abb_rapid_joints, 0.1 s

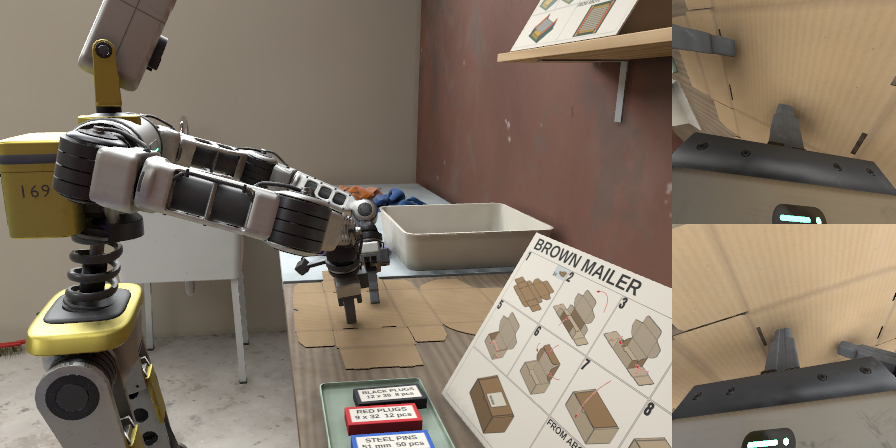R joints 75 16 -100 83 71 -58 78, 479 13 18, 17 23 -96, 8 97 25, 0. L joints 72 24 -96 51 120 -59 -1, 557 106 17, -2 -54 -84, 24 82 -52, 0. Torso joints 476. Base. Camera 227 -1051 484, 20 95 -23, 98 -20 0
T_ROB_R: MoveAbsJ [74.7,16.3,-100.1,82.8,71.2,-58.2,77.7], vmax, fine, tool0;
T_ROB_R: g_MoveTo 0.0;
T_ROB_L: MoveAbsJ [72.5,24.5,-96.0,51.0,119.7,-59.2,-1.4], vmax, fine, tool0;
T_ROB_L: g_MoveTo 0.0;
Set_torso [476.0];
Set_base [0.0,0.0,0.0];

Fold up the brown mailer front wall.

T_ROB_R: MoveAbsJ [74.3,19.6,-101.9,90.6,68.1,-58.6,83.3], vmax, fine, tool0;
T_ROB_R: g_MoveTo 0.5;
T_ROB_L: MoveAbsJ [72.4,29.2,-98.3,63.4,116.8,-54.6,5.5], vmax, fine, tool0;
Set_torso [474.1];
